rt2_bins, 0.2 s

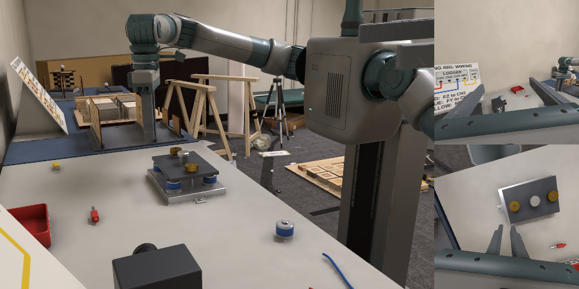R 650 -21 111, 0 1 -100, 36 93 0, 21. L 482 569 353, 90 -42 -7, -41 -90 15, 128. Base. Camera 842 933 371, -35 -89 -29, -93 37 -1

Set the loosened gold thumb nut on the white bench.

0 123 131 127 128 128 101 163 128 128 128 128 128 128 0 128 128 128
